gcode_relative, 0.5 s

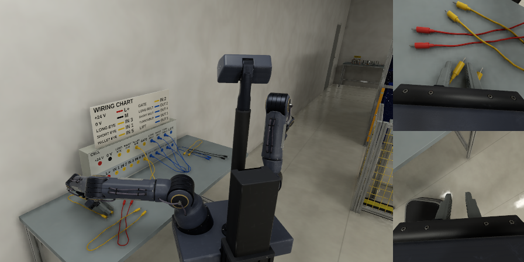R 406 -406 255, 37 7 -93, 20 -98 0, 26. L 354 522 20, -21 -68 -71, -96 30 0, 26. Base. Camera -791 371 890, 90 -24 -37, -25 -97 2

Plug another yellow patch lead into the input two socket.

T2 G91 G1 X-0.5 Y-0.4 Z-2.8 A0.0 B0.0 C0.0 S0.2
